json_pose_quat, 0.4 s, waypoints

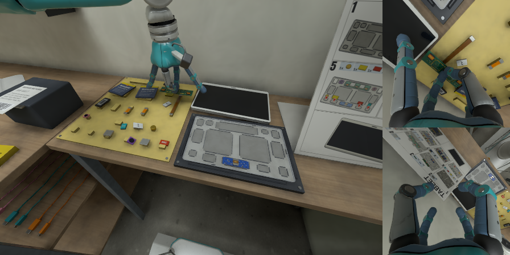R 442 -182 382, 10 -26 -96, 1 97 -26, 60, tips 0 -37 123, 36 0 123, 0 36 123, -36 0 123. L 498 144 45, 8 -7 -99, -100 1 -8, 0, tips 0 5 122, 81 0 120, 0 -6 123, -81 0 120. Base. Head 13 46. Camera 156 18 258, 68 16 -72, 22 -97 0
{"right": {"position": [0.442, -0.182, 0.382], "rotation": [0.052, 0.001, 0.990, -0.130], "gripper": 0.060, "thumb": [0.000, -0.037, 0.123], "index": [0.036, 0.000, 0.123], "middle": [0.000, 0.036, 0.123], "ring": [-0.036, 0.000, 0.123]}, "left": {"position": [0.498, 0.144, 0.045], "rotation": [0.004, -0.701, 0.711, -0.052], "gripper": 0.000, "thumb": [0.000, 0.005, 0.122], "index": [0.081, 0.000, 0.120], "middle": [0.000, -0.006, 0.123], "ring": [-0.081, 0.000, 0.120]}, "base": [0.000, 0.000, 0.000], "head": [0.227, 0.797]}

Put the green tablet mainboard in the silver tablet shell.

{"right": {"position": [0.441, -0.182, 0.382], "thumb": [0.000, -0.036, 0.123], "index": [0.037, 0.000, 0.123], "middle": [0.000, 0.037, 0.123], "ring": [-0.037, 0.000, 0.123]}, "left": {"position": [0.437, 0.020, 0.044], "rotation": [0.008, -0.703, 0.709, -0.056], "thumb": [0.000, -0.002, 0.118], "index": [0.085, 0.000, 0.117], "middle": [0.000, 0.006, 0.116], "ring": [-0.085, 0.000, 0.117]}, "head": [0.224, 0.795]}
